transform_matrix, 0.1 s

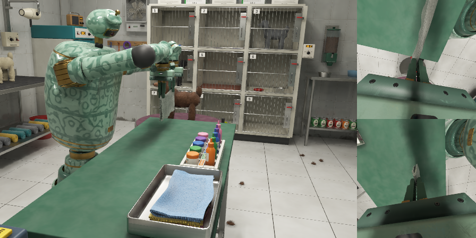R 398 62 176, 0 -1 -100, -100 1 0, 5. L 398 262 177, 0 -1 -100, -100 -1 0, 4. Base. Camera 788 -1376 430, -20 95 -24, 98 21 3
right matrix: -0.005 -1.000 0.002 0.398 -1.000 0.005 -0.008 0.062 0.008 -0.002 -1.000 0.176; gripper: 0.005
left matrix: 0.009 -1.000 -0.001 0.398 -1.000 -0.009 -0.012 0.262 0.012 0.001 -1.000 0.177; gripper: 0.004
base: 0.000 0.000 0.000

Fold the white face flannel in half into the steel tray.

right matrix: -0.005 -1.000 0.001 0.398 -1.000 0.005 -0.008 0.062 0.008 -0.002 -1.000 0.176; gripper: 0.000
left matrix: 0.009 -1.000 -0.001 0.398 -1.000 -0.009 -0.012 0.262 0.011 0.001 -1.000 0.177; gripper: 0.000
